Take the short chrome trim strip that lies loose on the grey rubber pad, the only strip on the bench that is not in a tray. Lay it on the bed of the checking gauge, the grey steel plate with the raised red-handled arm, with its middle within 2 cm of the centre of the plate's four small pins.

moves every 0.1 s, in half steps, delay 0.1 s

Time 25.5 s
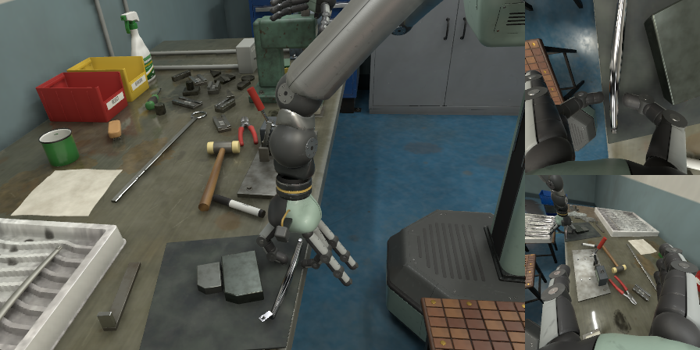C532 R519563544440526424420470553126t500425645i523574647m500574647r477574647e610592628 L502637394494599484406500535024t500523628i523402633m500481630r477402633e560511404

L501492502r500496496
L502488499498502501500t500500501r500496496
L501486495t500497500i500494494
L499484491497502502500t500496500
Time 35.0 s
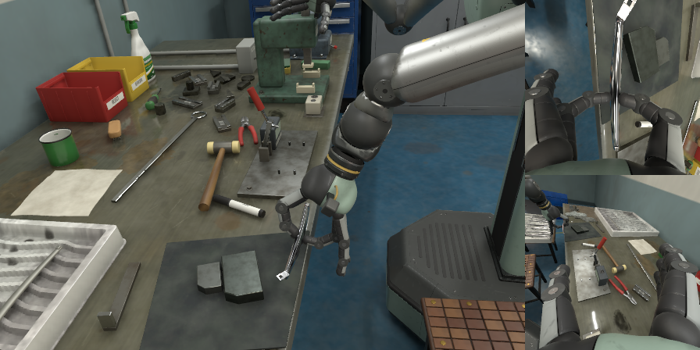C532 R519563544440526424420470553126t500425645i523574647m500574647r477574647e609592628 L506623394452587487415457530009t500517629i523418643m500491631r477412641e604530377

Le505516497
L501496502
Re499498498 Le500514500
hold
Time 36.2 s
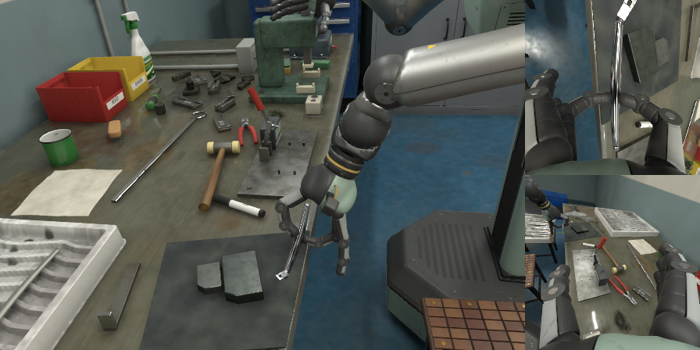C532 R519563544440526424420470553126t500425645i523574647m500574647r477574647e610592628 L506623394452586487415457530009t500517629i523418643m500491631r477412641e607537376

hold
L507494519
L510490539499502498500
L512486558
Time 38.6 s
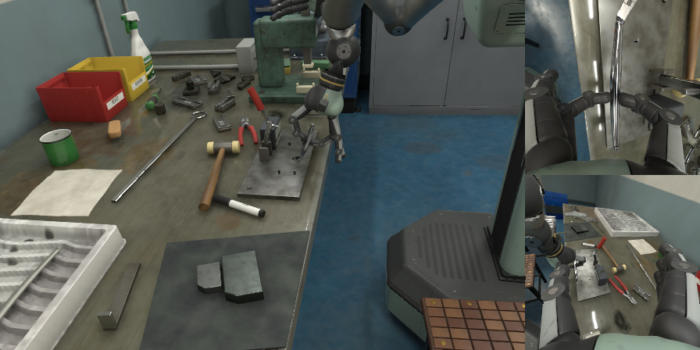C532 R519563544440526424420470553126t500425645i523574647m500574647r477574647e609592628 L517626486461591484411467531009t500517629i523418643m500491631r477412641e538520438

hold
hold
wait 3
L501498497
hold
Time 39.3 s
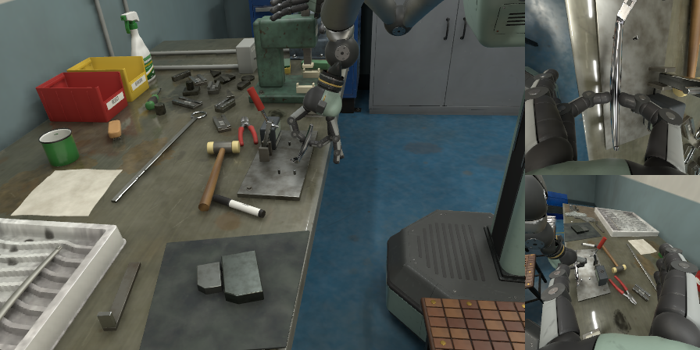C532 R519563544440526424420470553126t500425645i523574647m500574647r477574647e610592628 L516626487461591484411467532009t500517629i523418643m500491631r477412641e538521438

hold
hold
L494500501
L486504504501500497500
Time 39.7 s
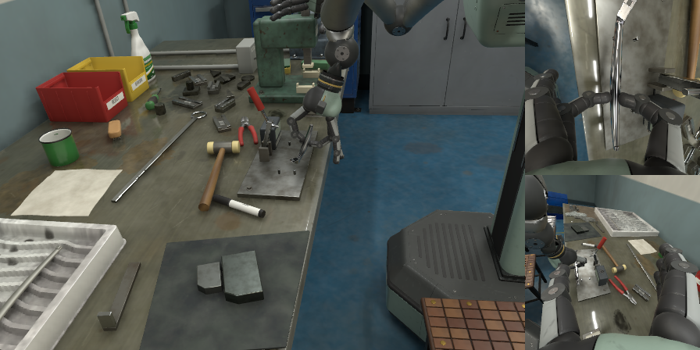C532 R519563544440526424420470553126t500425645i523574647m500574647r477574647e610592628 L516626486461591484411467531009t500517629i523418643m500491631r477412641e538521437

L478508506498500489500
L475510506496498482500
L478514506493498474500
L482518504493498469500
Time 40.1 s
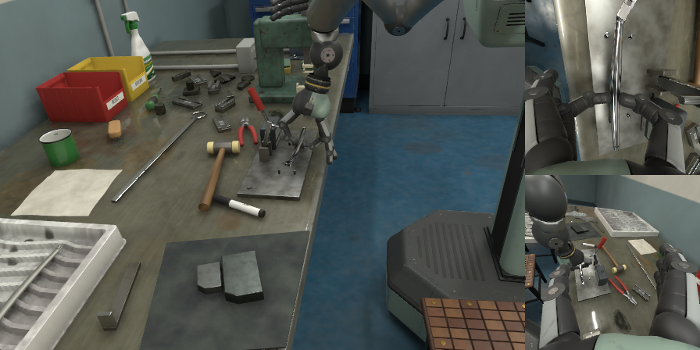C532 R519563544440526424420470553126t500425645i523574647m500574647r477574647e610592628 L510630488476595481407483531008t500517629i523418643m500491631r477412641e537522440

L489518505495498473500
L495514503496498482500
L500508500498500489500
hold
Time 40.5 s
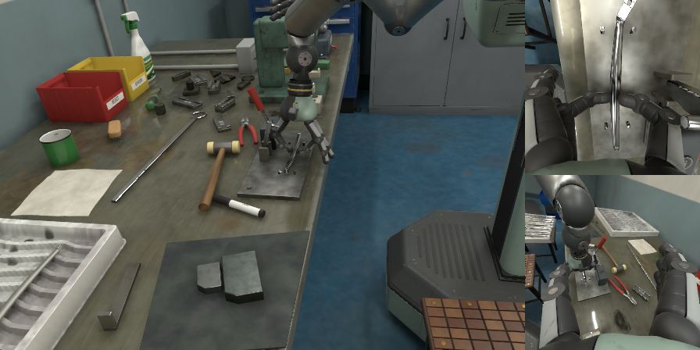C532 R519563544440526424420470553126t500425645i523574647m500574647r477574647e609592628 L509633488488597478405495531008t500517629i523418643m500491631r477412641e536525445

hold
hold
hold
L500500500498498501500
L500502500
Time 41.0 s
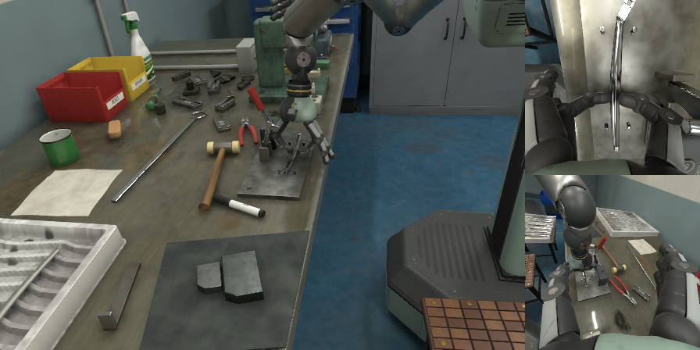C532 R519563544440526424420470553126t500425645i523574647m500574647r477574647e610592628 L509633488488597478405495531008t500517629i523418643m500491631r477412641e536525445

L502506499
L502506499
L502506499
L502506499
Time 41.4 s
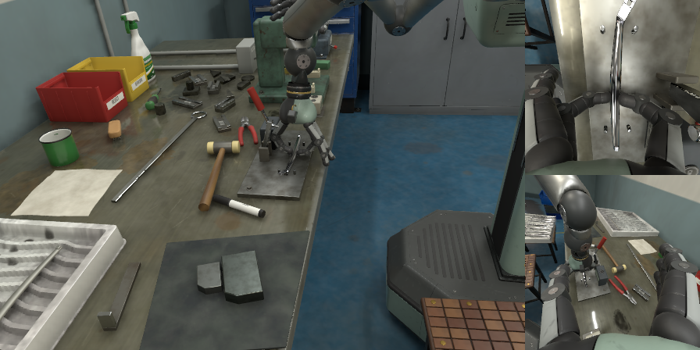C532 R519563544440526424420470553126t500425645i523574647m500574647r477574647e610592628 L509634488488597478405495530008t500517629i523418643m500491631r477412641e536526445

L503506501
L502498499t500495497m500505498
hold
hold
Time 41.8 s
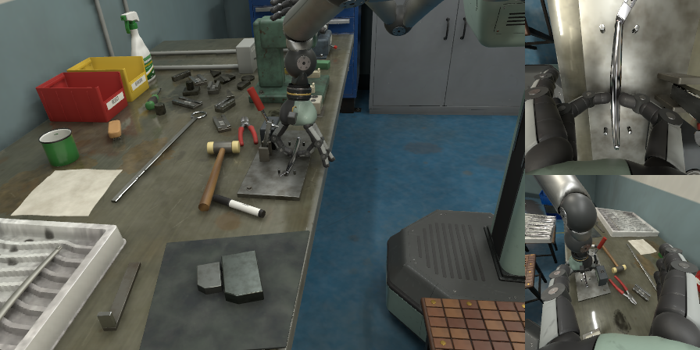C532 R519563544440526424420470553126t500425645i523574647m500574647r477574647e610592628 L509635488488597478405496530008t500517629i523418643m500491631r477412641e536526445

L503498501
hold
hold
Lt500496498m500504498r500497498
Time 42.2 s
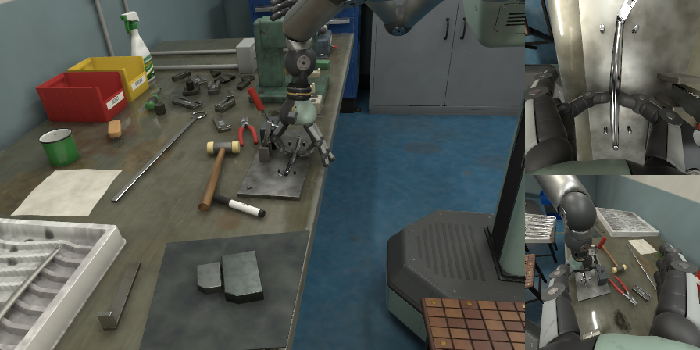C532 R519563544440526424420470553126t500425645i523574647m500574647r477574647e610592628 L509634488488597478405496530008t500517629i523418643m500491631r477412641e536526445

Lt500499499m500502499r500499499
Lt500501500m500499500r500499500
hold
Lt500501500
Lt500502500m500498500r500499500
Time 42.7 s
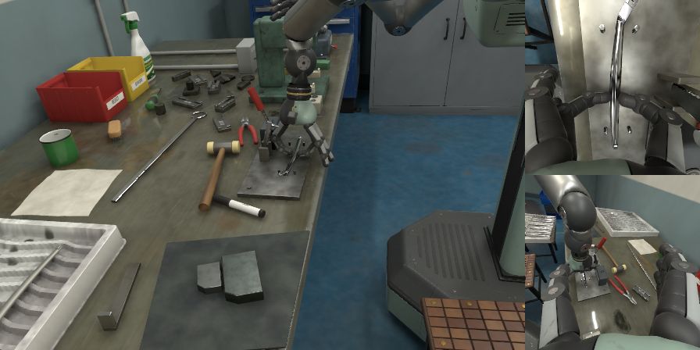C532 R519563544440526424420470553126t500425645i523574647m500574647r477574647e610592628 L509634488488597478405495530009t500517629i523418643m500490631r477413641e536526445

Lt500504500m500496500r500502501
Lt500502500r500501501
hold
Lt500499500r500497498
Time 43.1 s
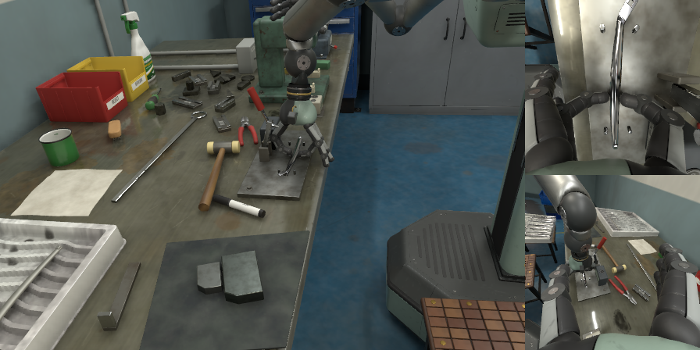C532 R519563544440526424420470553126t500425645i523574647m500574647r477574647e610592628 L509634488488597478405495530015t500520629i523418643m500487631r477415643e536526445

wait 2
L500496500t500499500
L503492501501500502500
L504488500
L507486496503502505500i500495498m500499500r500494496
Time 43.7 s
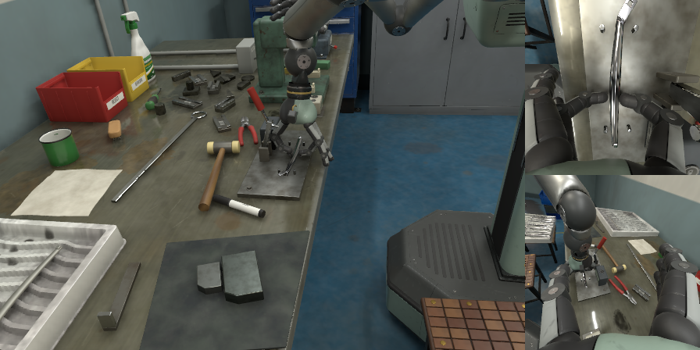C532 R519563544440526424420470553126t500425645i523574647m500574647r477574647e610592628 L509633488488597478405495530015t500519629i523418643m500486631r477415643e536526445

L509486495508502509500t500499500i500487493m500498500
L516484492515502512500i500485490r500489493
L524482490518504515500i500488491
L533478482520506518500i500492493r500488491
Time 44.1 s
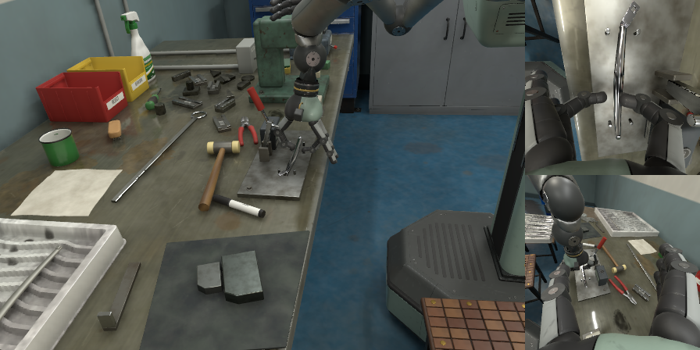C532 R519563544440526424420470553126t500425645i523574647m500574647r477574647e610592628 L513630486477597489407482532016t500518629i523402633m500485631r477406636e539524434

L543474474522506521500i500494496
L552472466525504522500r500493494
L557470458524504520500
L551470457518504515500
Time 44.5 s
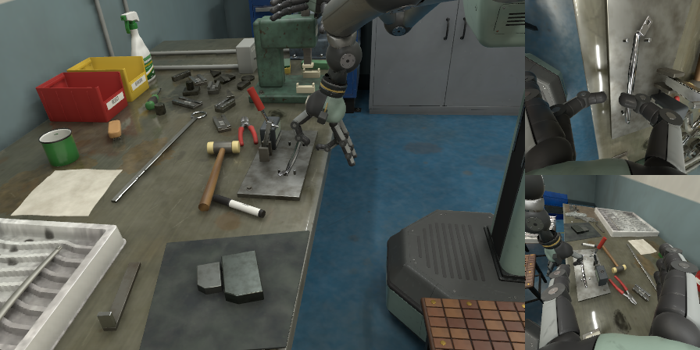C532 R519563544440526424420470553126t500425645i523574647m500574647r477574647e610592628 L522624480464593505412464530016t500518629i523398629m500484631r477398630e551525411

L542472461510502508500
L529480471505500504500
L518486480501500502500
L510492489
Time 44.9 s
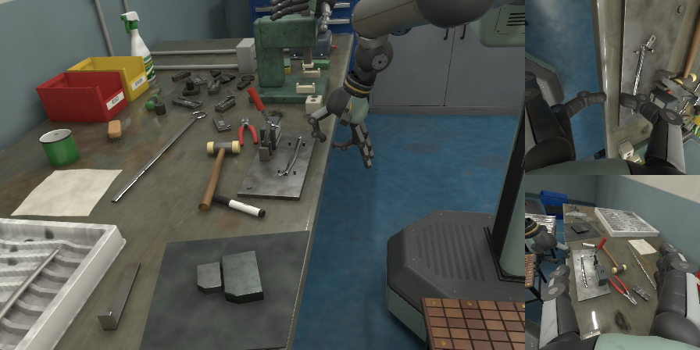C532 R519563544440526424420470553126t500425645i523574647m500574647r477574647e610592628 L528620473460591510414458529016t500518629i523398630m500484631r477397629e563526398

Li500499499
hold
hold
hold
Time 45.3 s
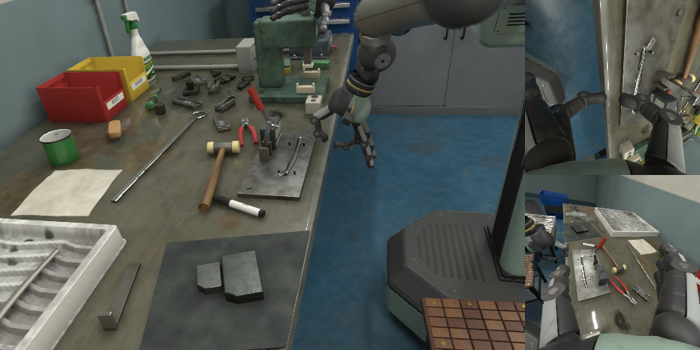C532 R519563544440526424420470553126t500425645i523574647m500574647r477574647e609592628 L529620473460591510414459529016t500518629i523397629m500484631r477397629e563526397

hold
hold
hold
hold
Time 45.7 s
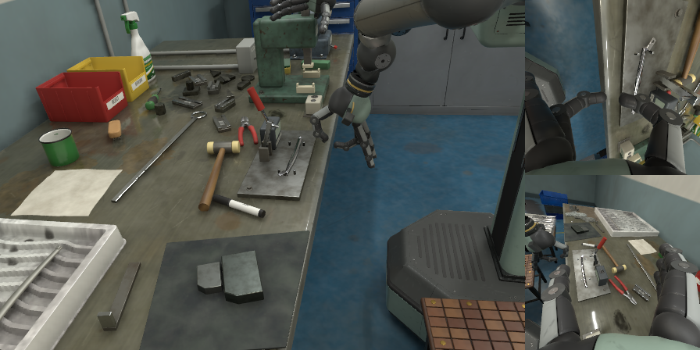C532 R519563544440526424420470553126t500425645i523574647m500574647r477574647e609592628 L529620473460591510414459529016t500518629i523397629m500484631r477397629e563526397

hold
hold
hold
hold
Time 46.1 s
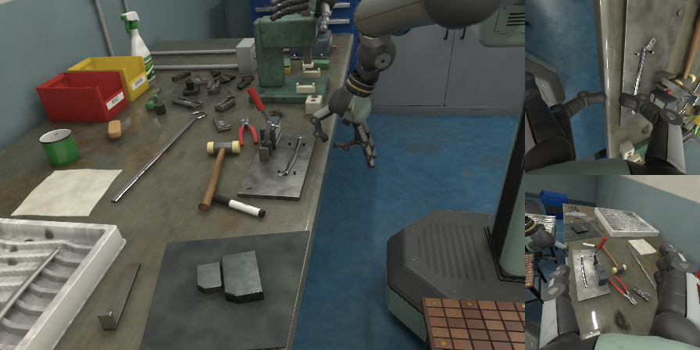C532 R519563544440526424420470553126t500425645i523574647m500574647r477574647e609592628 L529620473460591510414459529016t500518629i523397629m500484631r477397629e563526397

done
